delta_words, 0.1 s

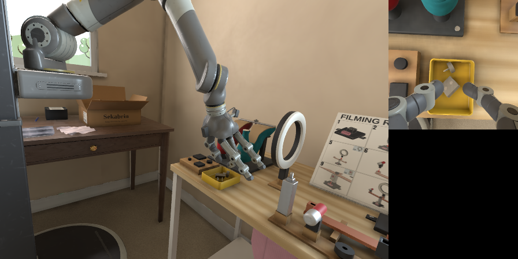R 121 232 611, 27 94 22, 63 -1 -77, 28, tips 0 -27 175, 30 123 158, 0 25 178, -30 123 158. Base. Camera 312, 2 22 98, 100 -8 0

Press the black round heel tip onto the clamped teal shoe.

R left 9 up 30 near 8 tipaway 0 open 1t500500500i500500500m500499500r500500500 B500500500
